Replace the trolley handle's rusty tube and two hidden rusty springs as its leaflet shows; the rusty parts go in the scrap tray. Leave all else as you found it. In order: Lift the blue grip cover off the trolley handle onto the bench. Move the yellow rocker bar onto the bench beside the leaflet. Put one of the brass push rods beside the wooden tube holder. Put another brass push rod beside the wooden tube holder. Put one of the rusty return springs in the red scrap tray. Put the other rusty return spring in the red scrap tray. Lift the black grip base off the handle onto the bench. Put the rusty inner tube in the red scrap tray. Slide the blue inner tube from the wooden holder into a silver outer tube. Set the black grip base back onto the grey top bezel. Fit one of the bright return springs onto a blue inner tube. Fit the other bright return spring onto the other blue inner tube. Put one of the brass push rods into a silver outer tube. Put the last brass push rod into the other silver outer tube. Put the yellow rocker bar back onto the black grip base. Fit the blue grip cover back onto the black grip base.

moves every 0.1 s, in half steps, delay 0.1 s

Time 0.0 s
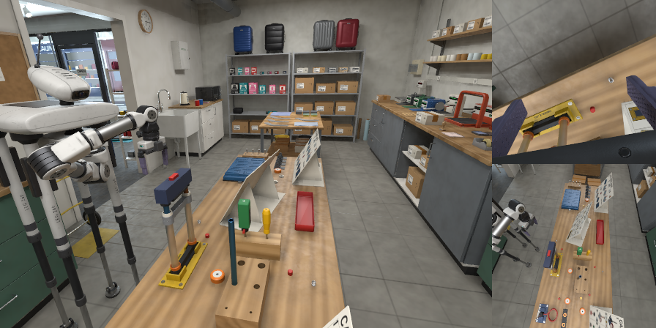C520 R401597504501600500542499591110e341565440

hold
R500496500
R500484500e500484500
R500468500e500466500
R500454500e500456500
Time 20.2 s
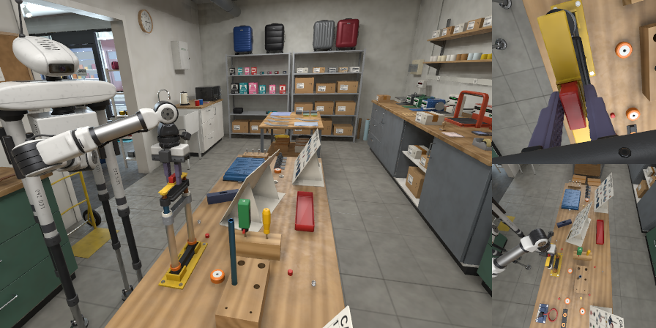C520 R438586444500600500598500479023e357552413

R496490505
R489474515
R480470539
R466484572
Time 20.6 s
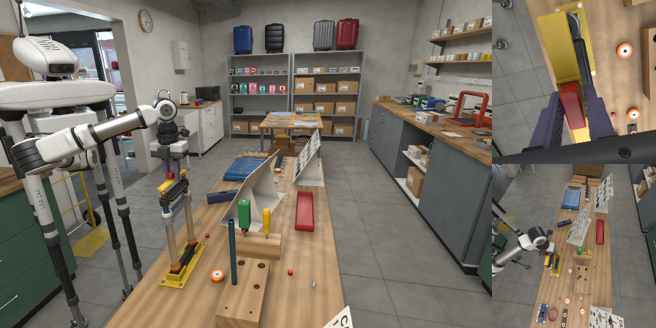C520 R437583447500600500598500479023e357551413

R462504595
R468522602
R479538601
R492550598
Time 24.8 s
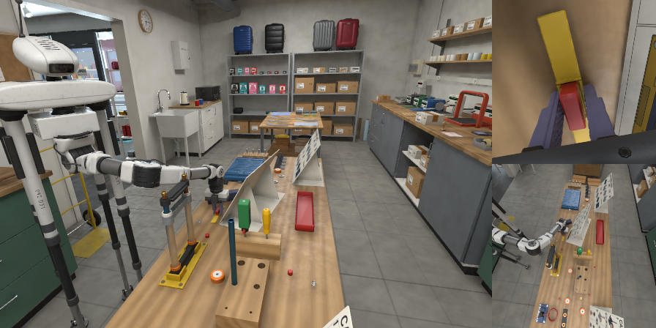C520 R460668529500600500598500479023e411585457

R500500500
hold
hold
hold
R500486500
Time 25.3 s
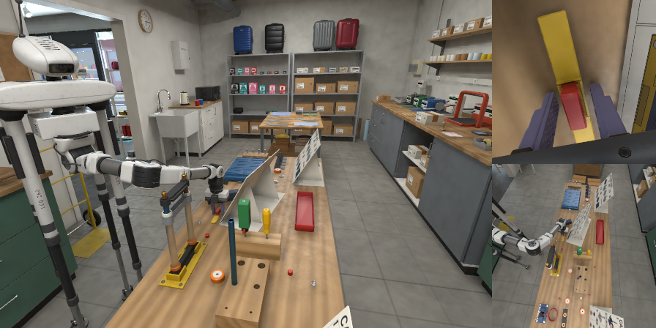C520 R460668529500600500598500479036e411585457

R500462500
R500436496504506497500
R500414485511516492500
R497402472515524487500
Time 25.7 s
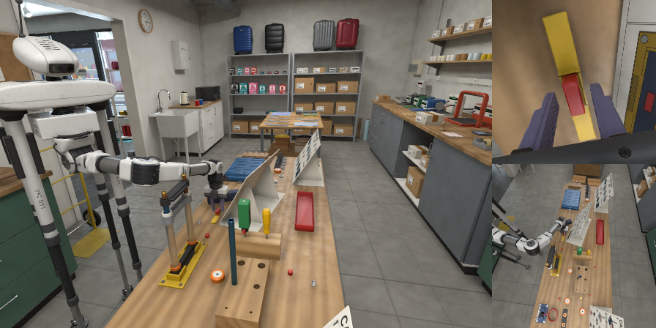C520 R460661528501600501597499477036e410581455

R495400464516526485500
R494404460516528485500
R493408455518528486500
R490408451518528486500
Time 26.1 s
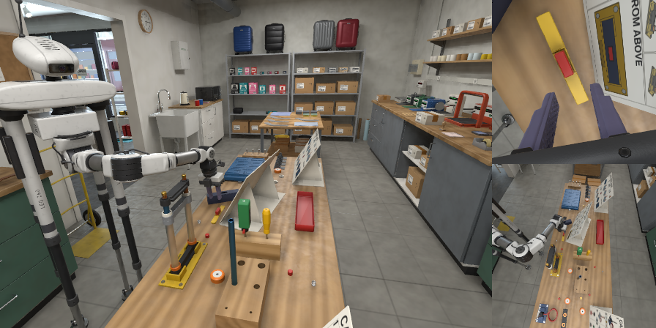C520 R459639521513599511591493458036e401570441

R490410447518528486500
R489412444516526485500
R488416441516526485500
R486418436518526486500
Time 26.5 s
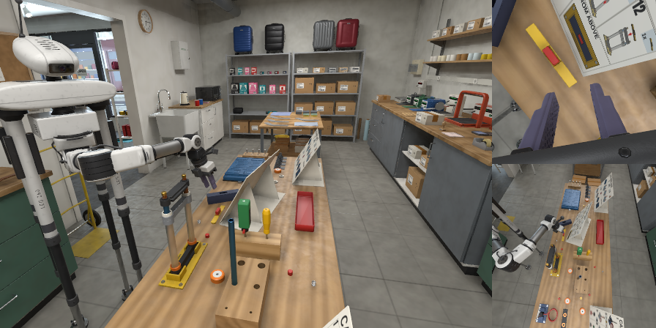C520 R457620510527594519579489440036e386563426

R486420431518528486500e415494445
R485422429516528485500
R481426427516528485500
R480430424518526484500
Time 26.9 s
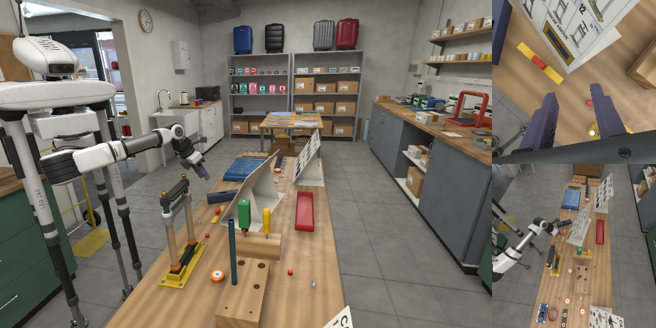C520 R453602495542588523564490424036e368560415

R480434420518526484500
R478438415516528485500
R476444414516528485500
R476462418516526485500
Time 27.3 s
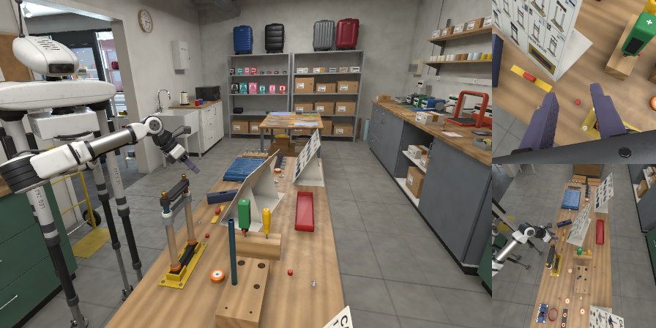C520 R448587478557579524546494411036e347562407

R480492429514522489500
R488514450510514493500
R495526478504506495500
R497524496
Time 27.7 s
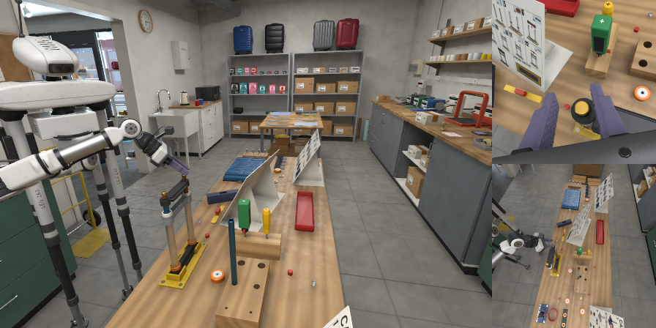C520 R444584463567571522531500405036e331568404

R500512500
hold
hold
hold
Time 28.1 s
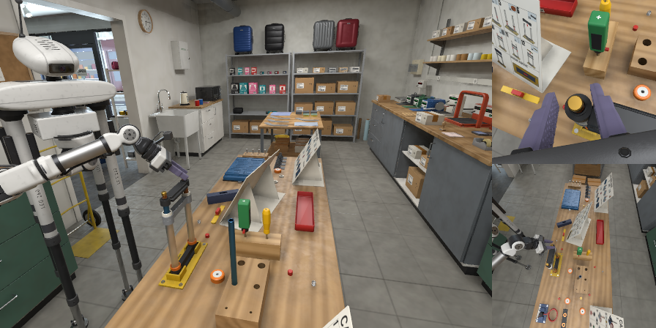C520 R444587462568571522530500405036e330570404

R499500502500500500464
hold
R500500500
hold
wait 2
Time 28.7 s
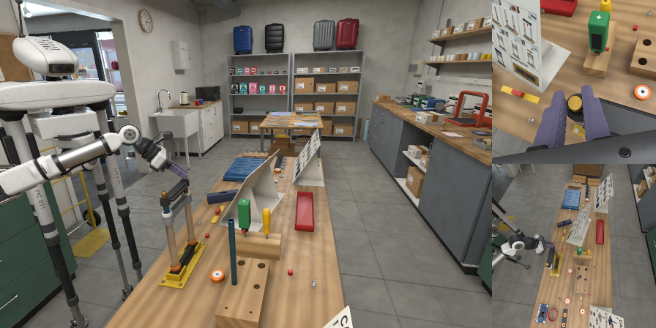C520 R444587462568571522530500405016e330570404

R500488500
R500462500
R500432500
R501406498
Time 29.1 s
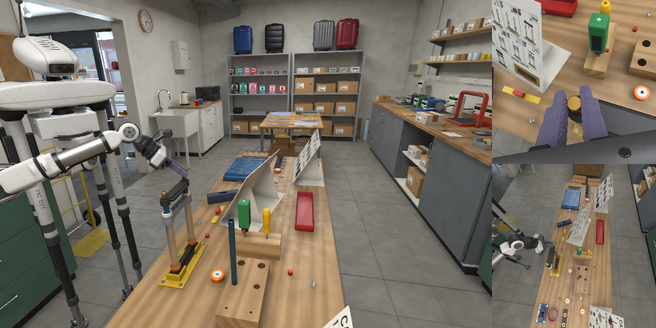C520 R444584462567571522530500405015e330569404

R503392499e522452510
R503388499
R503388499500502500500
R500390500
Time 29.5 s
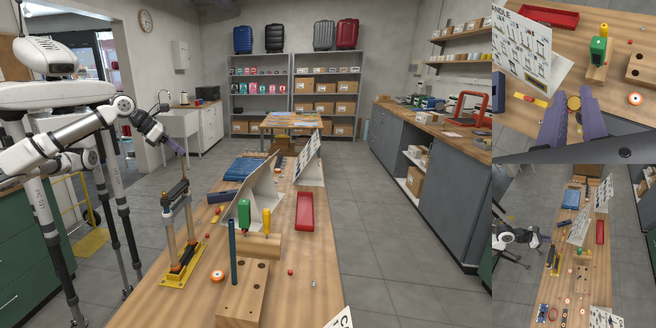C520 R444562462567571522530500405015e334558406

R500390500
R503388499
R503388499
R502390501e538456527
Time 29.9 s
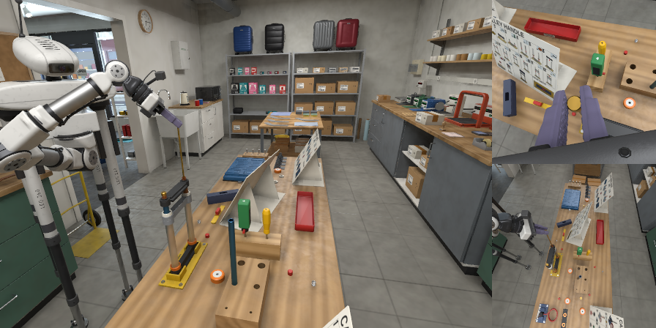C520 R444538462567571521530500405015e339545411

R505394494498502499500e561478524
R513406482498508499500e562480527
R527434455500516500500e540478523
R542472425501526498500e534496512
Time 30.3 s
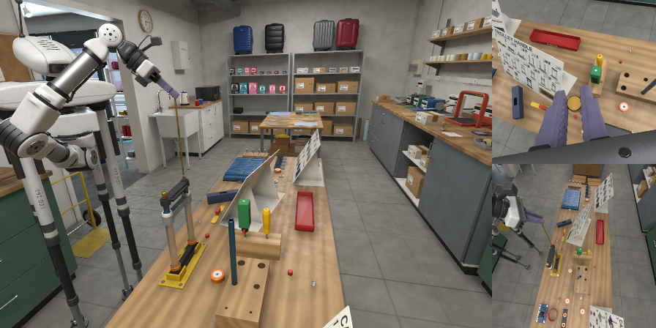C520 R445515461567571520528500404015e350538417

R553502406499532497500e523508502
R558522399498534499500e513506501
R555528400500532500500
R553532401500530500500
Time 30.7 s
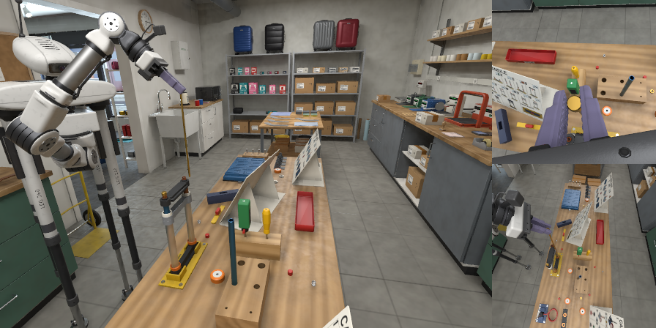C520 R455513442570571505507500400015e355537419

R552536403498528499500
R551544405498528499500
R550550406498526499500
R549554410498524499500
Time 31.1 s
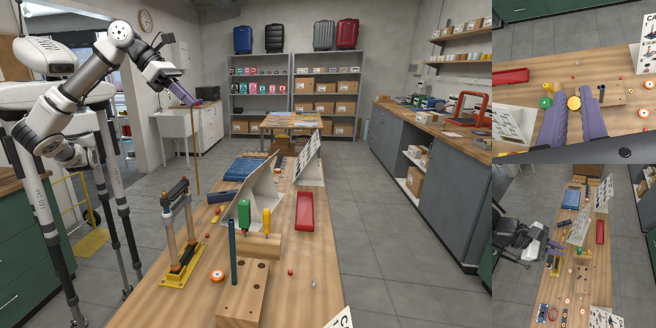C520 R467520422570571491487500401015e358538419

R548558412498522499500
R544562415498520499500
R544566419498518499500
R544570421500516500500
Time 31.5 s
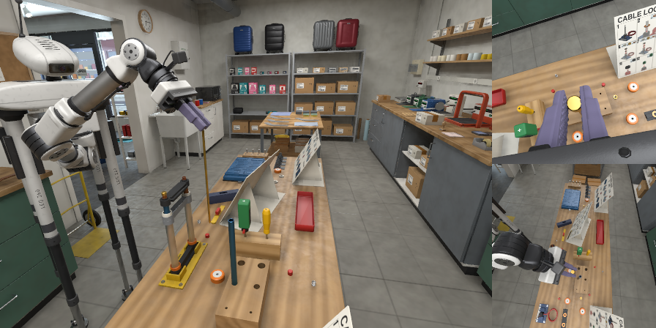C520 R477532403567571479471500404015e363543419

R542574425500514500500
R539578426498514499500
R537582429498512499500
R537584435498508499500
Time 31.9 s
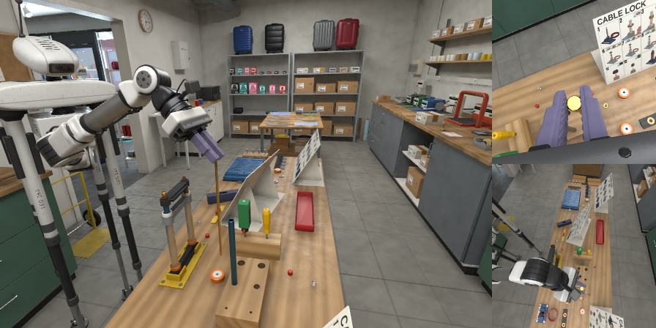C520 R486547386564571472460500408015e370549420

R535588439498506499500
R533592443500506500500
R528590449
R524584458498502499500
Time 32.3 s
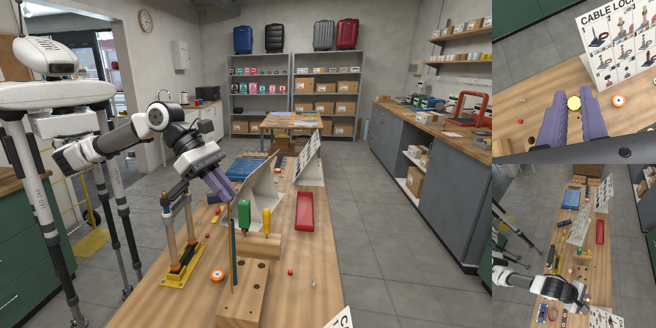C520 R493566372563571469455500411015e378557422

R515570472498502499500
R507552490
R501530498
hold
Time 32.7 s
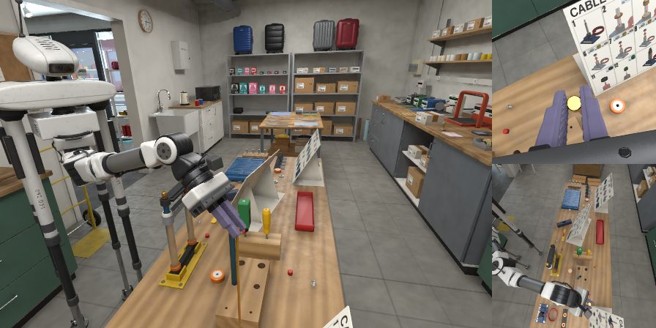C520 R497581366563571467454500411015e381564422

hold
R501500503
hold
R500500500
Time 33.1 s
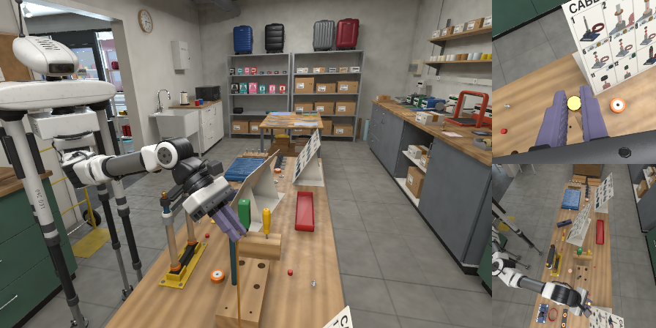C520 R497582366563571467454500411015e381565422

R508500515
R525502545
R535504563e515508509
R531504556
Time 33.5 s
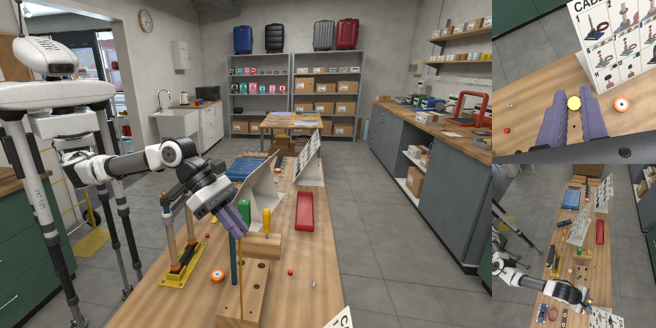C520 R499583370563571467454500411015e382565422

R519502535
R508500515
hold
R500500500
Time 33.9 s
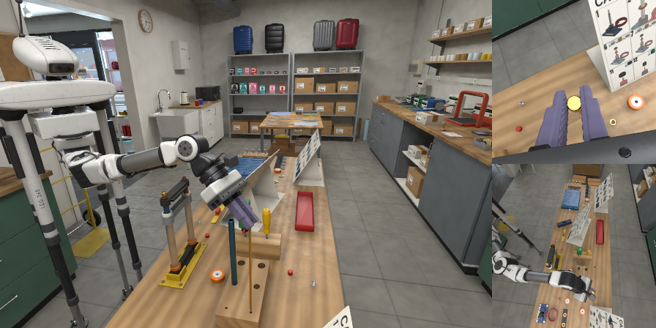C520 R504583379562571467454500411015e384566424

hold
R498502499
hold
R500506500
R499510502
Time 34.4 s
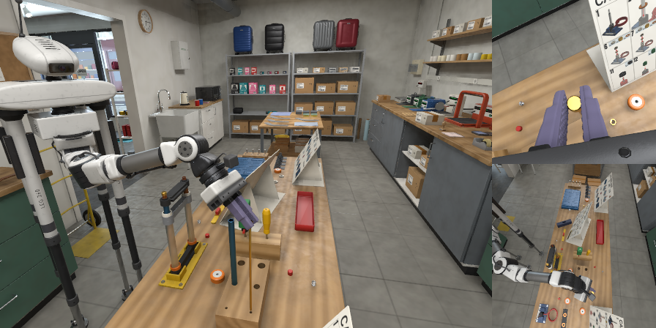C520 R504584378562571467454500411015e384567424

R499512502
R500510500
R500510500
R500510500
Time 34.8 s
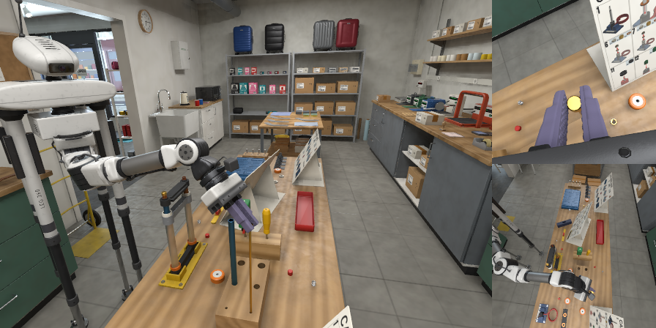C520 R504586379563571467454500411015e383568423

R498510499
R498510499
hold
hold
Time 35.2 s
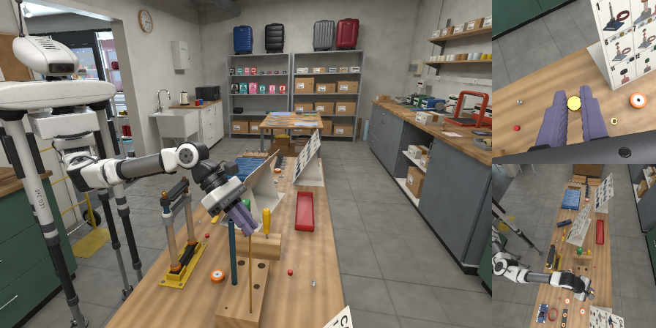C520 R504588379563571467454500411015e383569422

hold
R502524501
R502548501
R501552498
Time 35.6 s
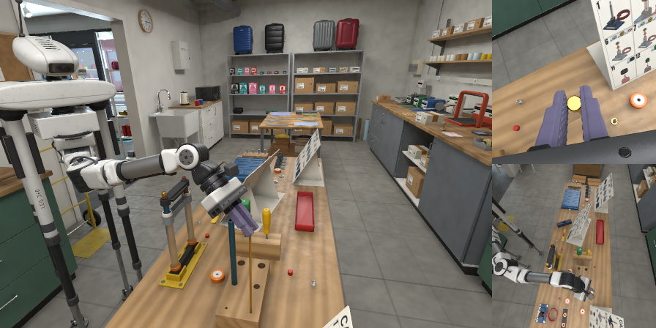C520 R504590379563571467454500411015e383570422

R501536498
R500522500
R499512502
R500508500
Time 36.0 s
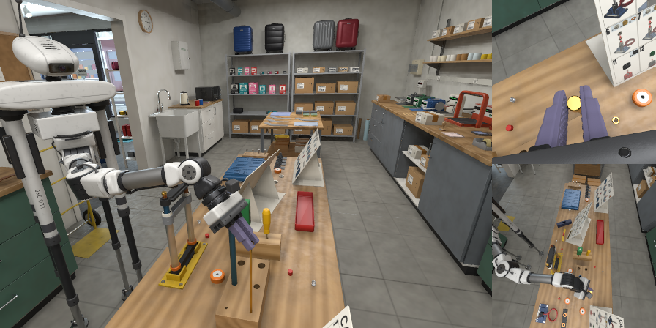C520 R504599379562571467454500411015e382574421

hold
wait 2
R500502500500500500500
hold
R501502498
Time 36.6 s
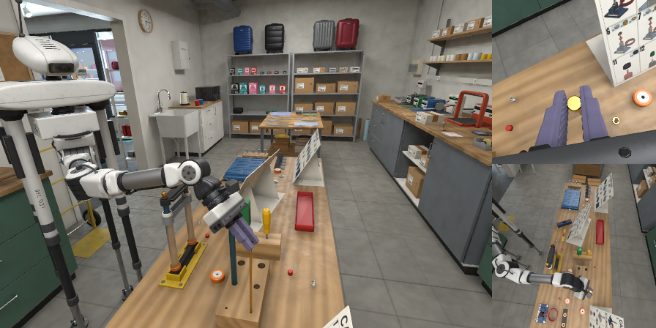C520 R504599379563571467454500411015e381575421

hold
R500500500
hold
hold
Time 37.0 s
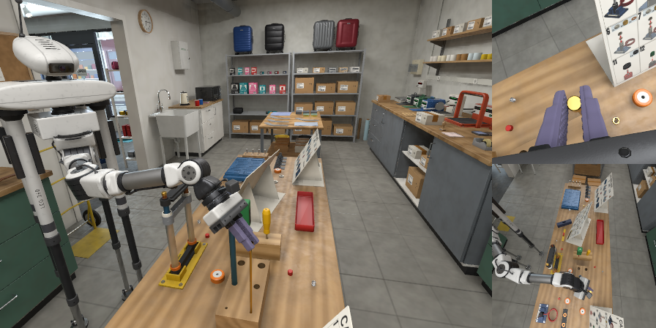C520 R504599379563571467454500411015e381575421

hold
R500500500500500500521
hold
hold
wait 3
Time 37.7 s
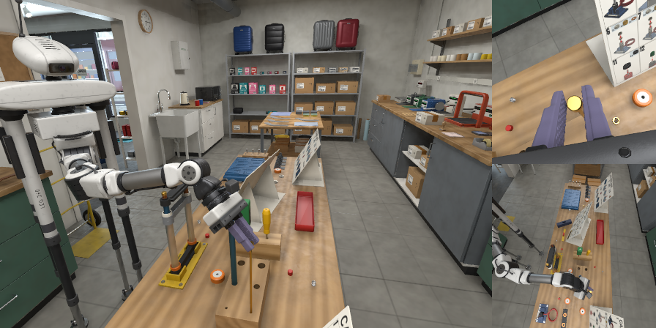C520 R504599379563571467454500411026e381575421

R499496502
R496480505
R487464509502498501500
R463454527502492501500
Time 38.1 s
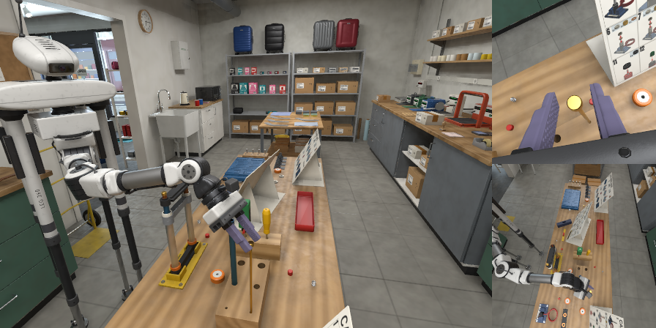C520 R504597379563571467454500411036e381574420

R439454546500490500500
R424458555500488500500
R422464558500488500500
R422468558502488501500
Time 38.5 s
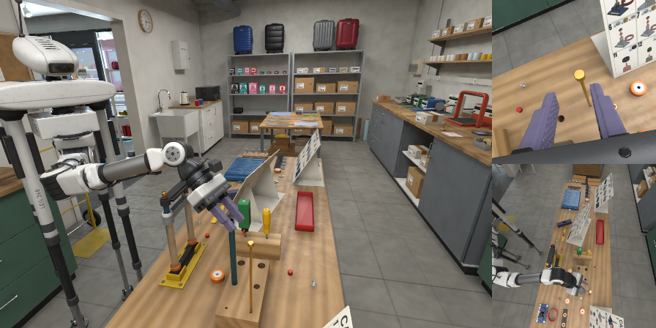C520 R492587388565571471459500409036e367571413

R422470558502488501500
R419474559502488501500
R417480559502488501500
R417484559502488501500
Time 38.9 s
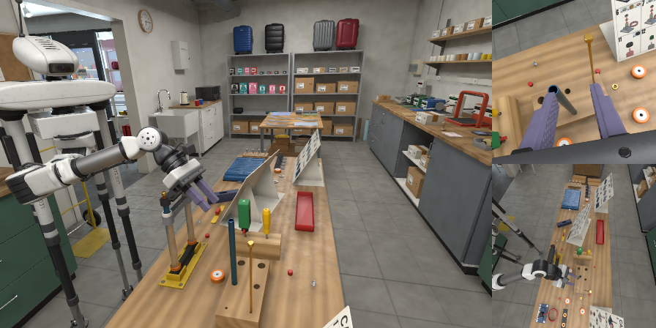C520 R475581400567570477467500405036e350569407

R417486560502488501500
R417492560502490501500e435510492
R415496560502492501500
R414504557502494501500
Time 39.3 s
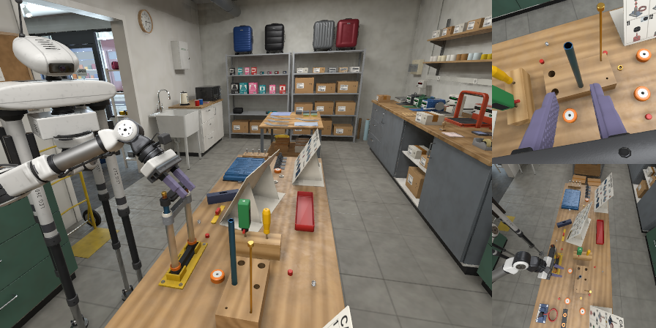C520 R457578413569570482475500403036e334570404

R417512554502496501500
R432526546
R452538533
R475538517
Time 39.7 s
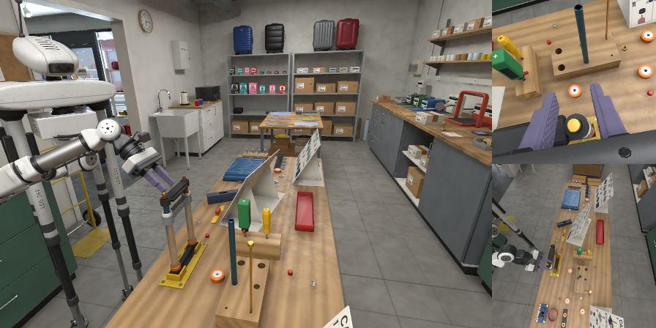C520 R440581424569570484477500403036e320573404

R490530507500498500500
R499518502500498500500
hold
hold
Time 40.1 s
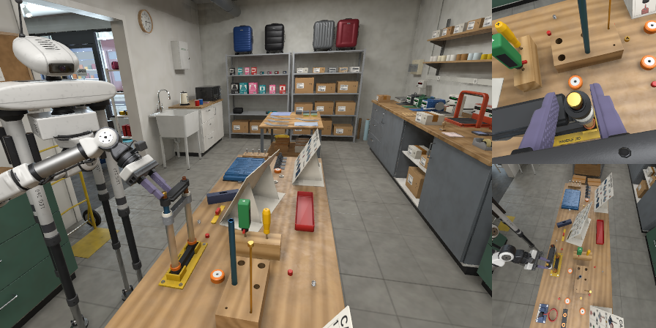C520 R436587427569570484478500402036e317577404

R500500500500500500464
hold
hold
hold
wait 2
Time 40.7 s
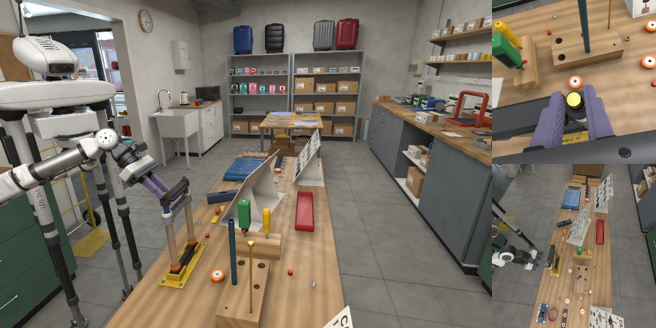C520 R436587426569570484478500402016e317577404

hold
R500484500
R500458500
R501426498
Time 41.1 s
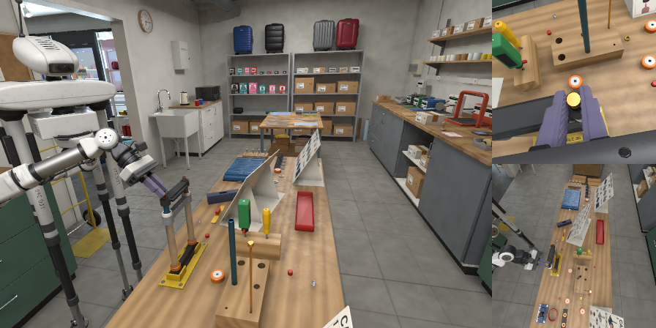C520 R436586426569571485478500402015e317577404

R500402500
R500390500
R501386498
R503386499
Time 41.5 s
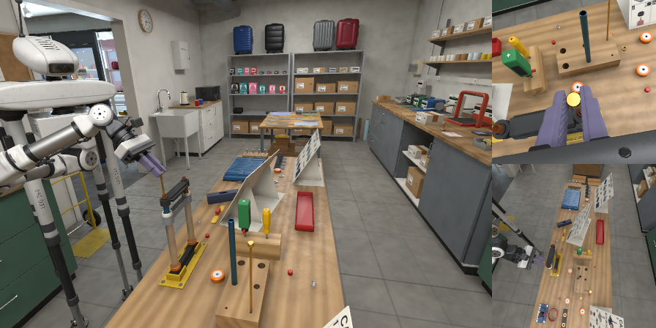C520 R436567426569571485478500402015e320565405

R501386498
R501388498e527438517
R501388498500502500500e531440519
R503388499
